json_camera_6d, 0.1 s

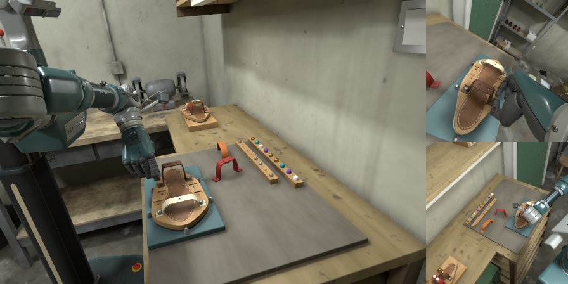R -142 93 664, 27 86 44, 26 37 -89, 1, tips 17 34 107, 19 55 108, 7 45 63, -10 42 56, -22 42 51. Base. Camera 415, -8 -91 -41
{"arm": {"position": [-0.142, 0.093, 0.664], "rotation": [0.927, -0.355, 0.118, 0.256, 0.372, -0.892], "gripper": 0.001, "thumb": [0.017, 0.034, 0.107], "index": [0.019, 0.055, 0.108], "middle": [0.007, 0.045, 0.063], "ring": [-0.010, 0.042, 0.056], "little": [-0.022, 0.042, 0.051]}, "base": [0.000, 0.000, 0.000]}

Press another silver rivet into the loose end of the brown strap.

{"arm": {"position": [-0.142, 0.100, 0.666], "rotation": [0.929, -0.351, 0.116, 0.253, 0.374, -0.892], "gripper": 0.000, "thumb": [0.018, 0.040, 0.104], "index": [0.020, 0.049, 0.105], "middle": [0.007, 0.045, 0.063], "ring": [-0.010, 0.042, 0.057], "little": [-0.021, 0.042, 0.051]}, "base": [0.000, 0.000, 0.000]}
